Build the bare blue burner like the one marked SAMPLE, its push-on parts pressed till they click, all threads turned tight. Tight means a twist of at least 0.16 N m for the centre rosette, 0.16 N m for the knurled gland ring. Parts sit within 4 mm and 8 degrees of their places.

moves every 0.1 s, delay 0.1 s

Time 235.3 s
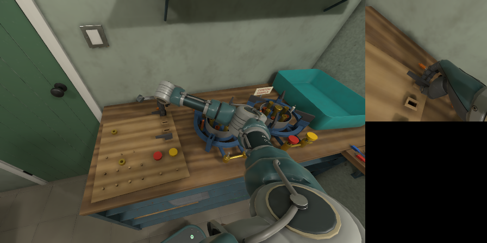C549 R476632384501600500475500597014t515532624i524561626m507561625r490540566l479539559e558589325 E472548

Rt500504500i500494500m500495500
Rt500505500i500494500m500495500
Rt500503500i500498500m500495500
Rt500504499i499497499m499499499
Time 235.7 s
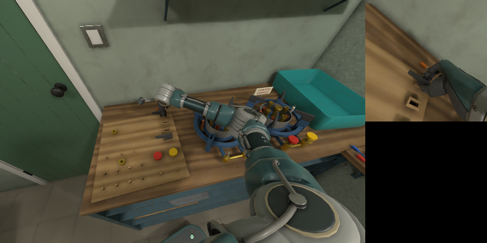C549 R476634384501600500475500597006t515535625i525556626m507556626r490540566l479539559e558590324 E472548

Rt501508497i498496498m499498498r500500497l500501498
Rt501510496i498495497m499497497l501500497
Rt501513495i498493497m500494497r500500497l501500497
Rt501513495i499492497r500500497l501500498
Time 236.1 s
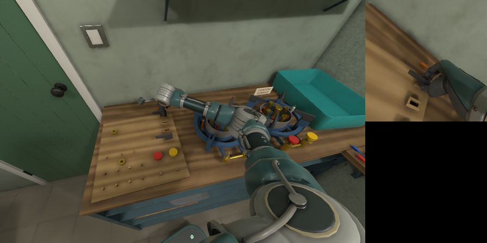C549 R477634384501600500475500597004t515537624i523556626m506556625r490540563l479539557e558590324 E472548

Rm500493497r500500497l500500498
Rr500500497l500500498
R499496499r500500497l500500498
R499493499
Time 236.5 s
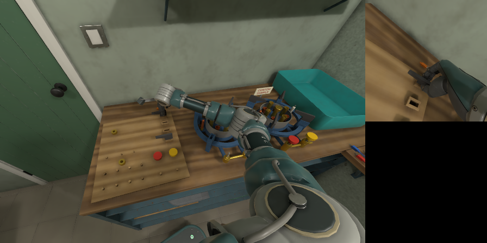C549 R477634384501600500475500597004t515537624i524555626m507556625r490540560l479539554e558590324 E472548

R500488498r500501498l500501498
R500484498
R500482499
R500482499500499500500r499501499l500501499
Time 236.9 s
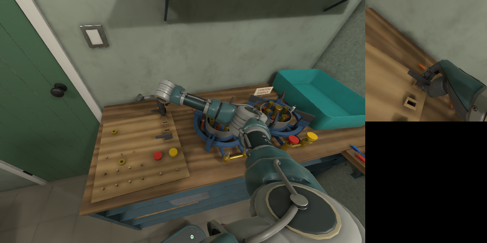C549 R476629384501600500475500597004t515537624i524555625m507556625r491541558l479540552e558589325 E472548

R504478498501494500500
R509475497501487500500
R515476496501480500500r500501499l500501499
R519479495502474501500
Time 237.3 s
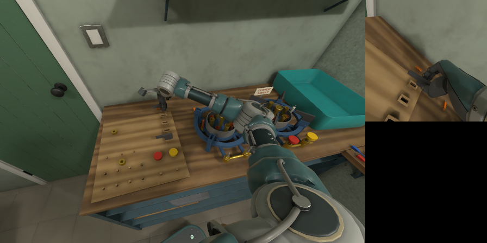C549 R479620384501600501462500593004t515537624i524555625m507556625r490541557l478541552e562585325 E472548

R522483495503470501500e535485491
R523486495503469501500
R523488495502469501500
R523490495502468502500
